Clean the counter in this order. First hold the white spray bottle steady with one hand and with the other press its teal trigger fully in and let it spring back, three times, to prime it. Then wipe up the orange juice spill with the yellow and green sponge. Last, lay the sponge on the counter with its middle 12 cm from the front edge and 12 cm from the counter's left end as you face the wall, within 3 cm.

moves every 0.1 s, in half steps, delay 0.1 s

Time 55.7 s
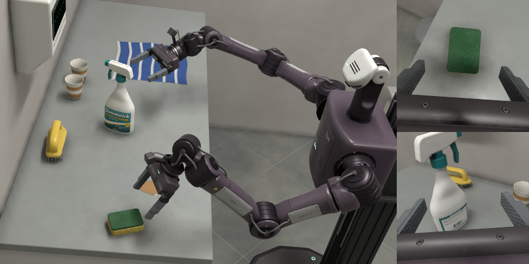C539 R483764658422526444442500581110e608771709 L498790526451585481464500593110e592802532

R502496497 L500500500
L500502500
R501498498
hold
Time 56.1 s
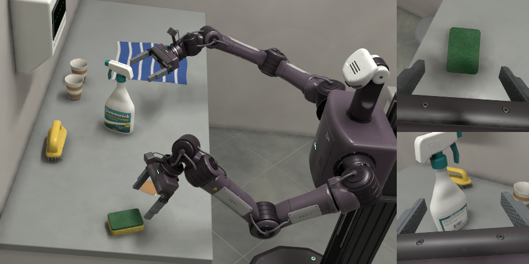C539 R482764658422526444442500581110e608770709 L498791526451585481464500593110e592802532

hold
L493514496
L482532491500500500476
L475546487
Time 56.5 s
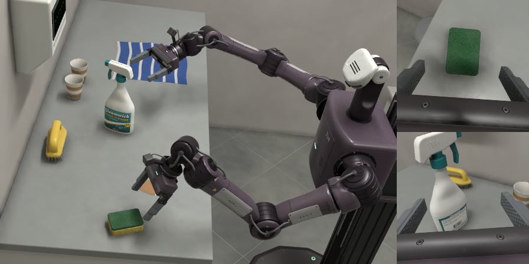C539 R482764658422526444442500581110e608770709 L496794525451585481464500593110e592803530

L472552485
L473550486
L477542488
L482532491
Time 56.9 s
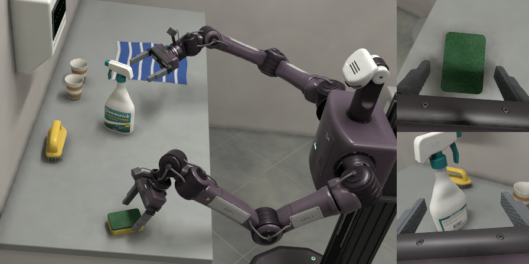C539 R482764658422526444442500581110e608770709 L489805523451585481464500593086e593803526

L490522494
L496510495
hold
hold
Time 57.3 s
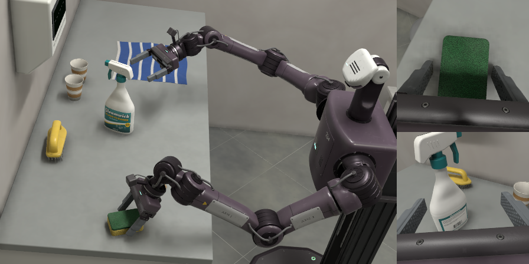C539 R482764658422526444442500581110e608770709 L487809522451585481464500593086e593803525

L503498499500500500461
hold
hold
hold
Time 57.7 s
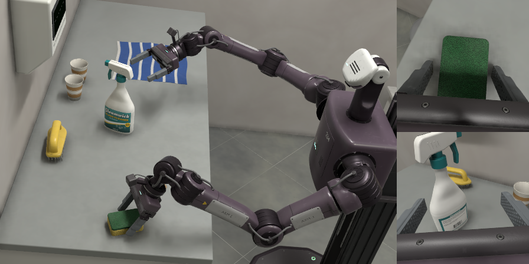C539 R482764658422526444442500581110e608770709 L487809522451585481464500593086e593803525

hold
hold
hold
hold
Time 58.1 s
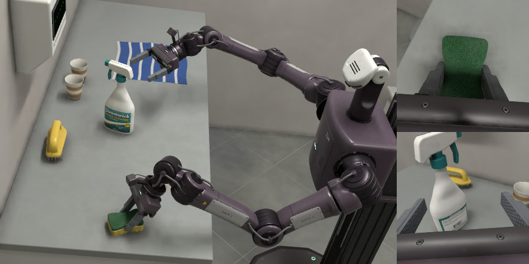C539 R482764658422526444442500581110e608770709 L487808522451585481464500593048e593803525

L503498499
L506482506
L510464515
L520458540
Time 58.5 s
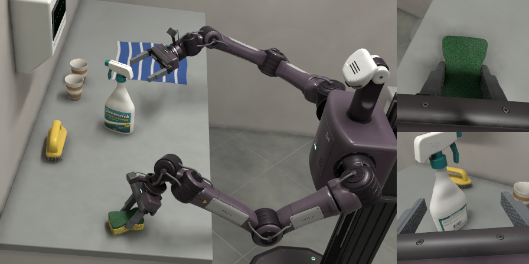C539 R482764658422526444442500581110e608770709 L488806523451585481464500593048e593803525

L535464566
L542482582
L541496586e507514539
L539508582
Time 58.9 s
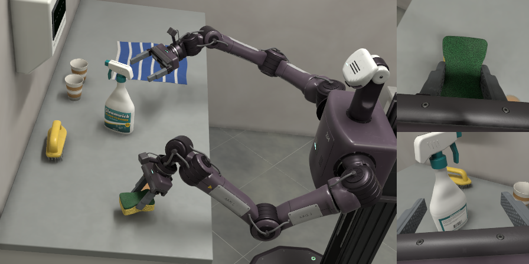C539 R482764658422526444442500581110e608770709 L496800541451585481464500593048e593805534

L537514574
L531526556
L523534540
L514532523
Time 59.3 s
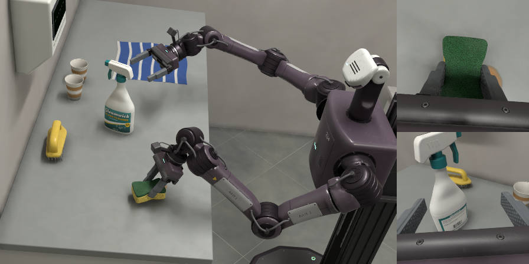C539 R482764658422526444442500581110e608770709 L502805554451585480464500593048e596809538

L509524512
L504514505
hold
L503502499
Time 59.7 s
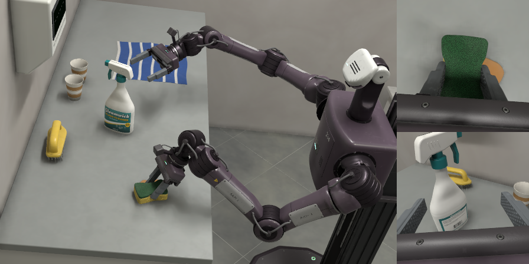C539 R482764658422526444442500581110e608770709 L503809556451585480464500593048e598811537

hold
L507502500
L528502503
L548502510
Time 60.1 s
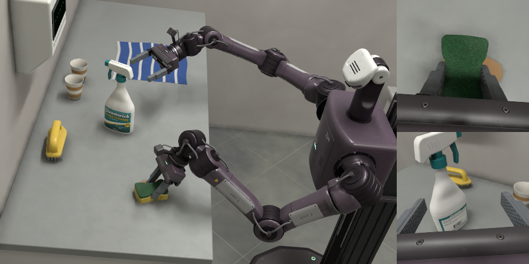C539 R482764658422526444442500581110e608770709 L504809557451585481464500593048e598812538

L544500531
L523500554
L492502563
L466502556
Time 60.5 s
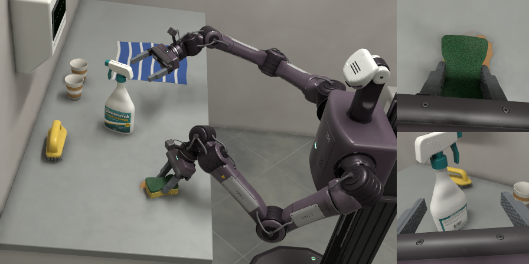C539 R483764658422526444442500581110e608770709 L511809566451585481464500593048e601815540

L450502528
L445500497
L460500462502502501500
L482500437
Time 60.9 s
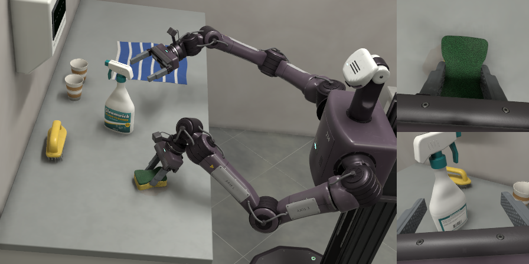C539 R482764658422526444442500581110e608770709 L500809570451585480464501593048e595807542

L512502430
L538502437
L554500465
L557500495
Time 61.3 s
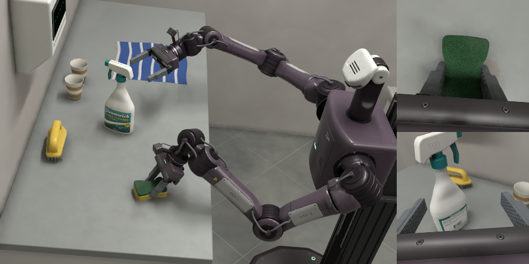C539 R482764658422526444442500581110e608770709 L504809558450585481464499593048e598811538

L543502529
L523502554e497496524
L493502561
L466502556
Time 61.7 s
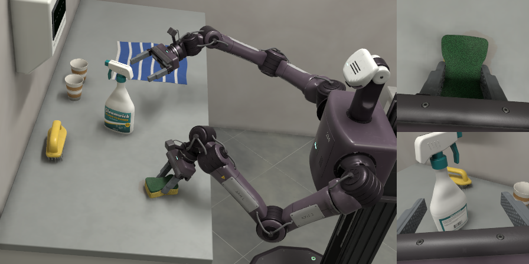C539 R482764658422526444442500581110e608770709 L511809566450585481464500593048e601815541

L450500528
L445500497
L460500462
R503496495 L482500437
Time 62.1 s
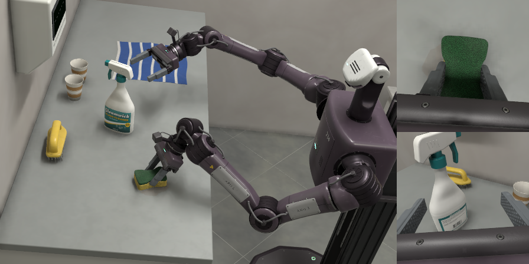C539 R482764658421526444442500581110e608770709 L500809570451585481464501593048e595807542

L512502430
L537498431
L545480434
L544464431
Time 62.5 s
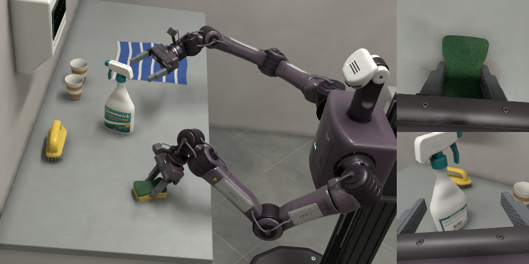C539 R482764658422526444442500581110e608770709 L504808556450585481464500593048e598811538

L546464428
L548474424
L549482422
L548490424e517518506
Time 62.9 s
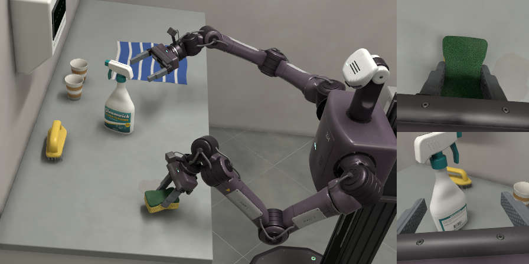C539 R482764658422526444442500581110e608770709 L515801538450585482465500594048e604817539

L542496434
L533498450
L519498472
L509498489
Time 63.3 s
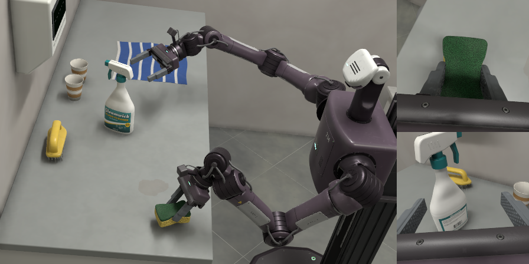C539 R482764658422526444442500581110e608771709 L522801528450585481465500593048e607820540

hold
hold
L501514498
L501530498
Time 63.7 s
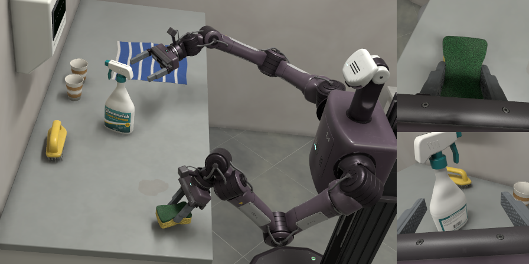C539 R482764658422526444442500581110e608771709 L522801528450585481464500593048e607820540

L501534498
L503528499500500500540
L504516498500500500540
L502504497500500500540
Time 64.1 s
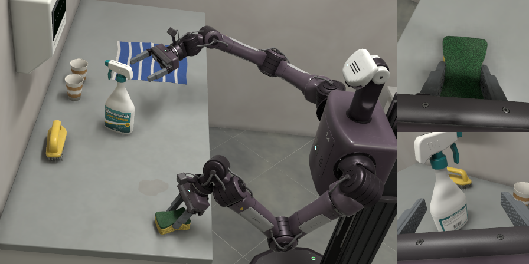C539 R482764658422526444442500581110e608771709 L522808528451585481464500593048e610823538

L501500498500500500540
L503498499500500500537
hold
hold
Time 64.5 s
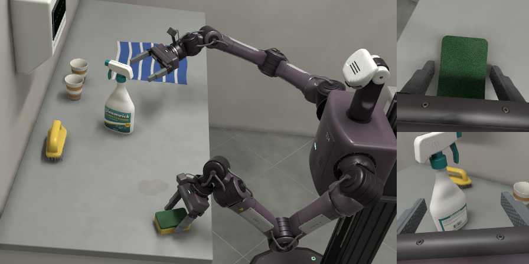C539 R482764658422526444442500581110e608771709 L522808528451585481464501593090e611823538

hold
L501496498
L505480499499500506500
L509458501497500512500
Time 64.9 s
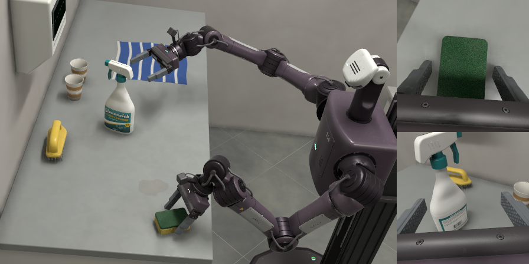C539 R482764658422526444442500581110e608771709 L522807528450585481464500593090e611823538

L512434503494500517500
L515418502491500523500
L515420502490500524500e487490490
L512432503492500521500
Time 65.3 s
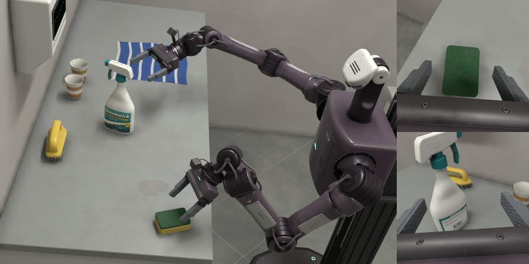C539 R482764658422526444442500581110e608771709 L524792529438575476464500593090e609822537

L509450501495500516500
L507468500497500510500
L505484499
hold
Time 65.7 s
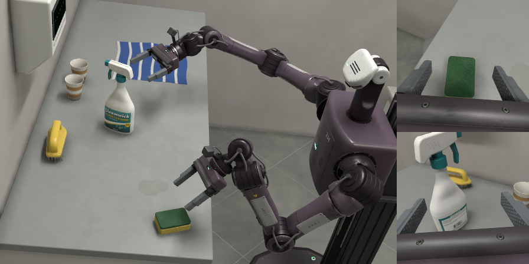C539 R482764658422526444442500581110e608771709 L526783529431567473464500593090e607821535

hold
hold
hold
hold
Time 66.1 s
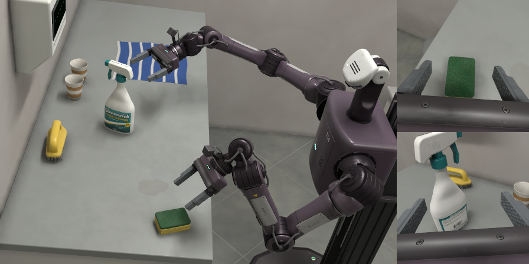C539 R482764658422526444442500581110e608771709 L526783529431567473464500593090e607821535

hold
hold
hold
L501498498
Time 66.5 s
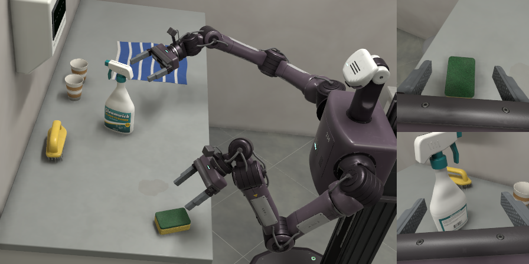C539 R482764658422526444442500581110e608771709 L526783529431567473464500593090e607821535

hold
hold
hold
hold
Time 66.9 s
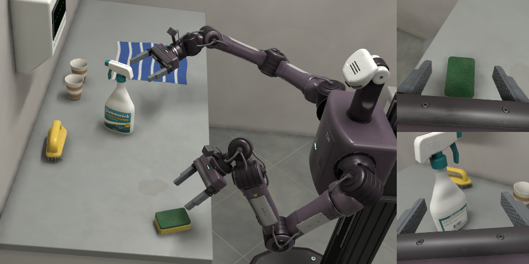C539 R482764658422526444442500581110e608771709 L526783529431568474464500593090e607820535

hold
hold
hold
hold
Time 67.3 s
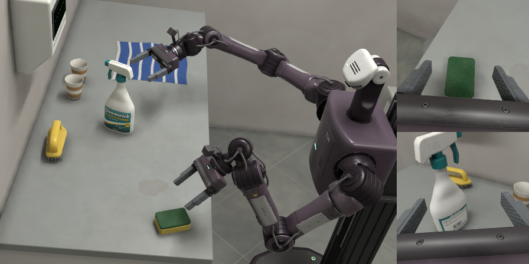C539 R482764658422526444442500581110e608771709 L526783529431568474464500593090e607820535

done
